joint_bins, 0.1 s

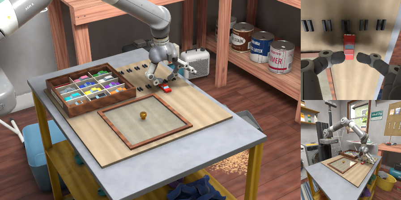R joints -15 61 -26 69 13 61 -29, 780 2 52, 7 0 -100, 100 -6 7, 22, tips 0 -24 158, 30 123 159, 0 22 160, -30 125 157. Torso joints 770. Base. Camera -33 -1313 914, 42 74 -52, 86 -51 -4

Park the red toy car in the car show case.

128 129 129 128 129 126 128 37 128 128 128 128 128 128 128 128 128 128 128 128 128 128 128 128
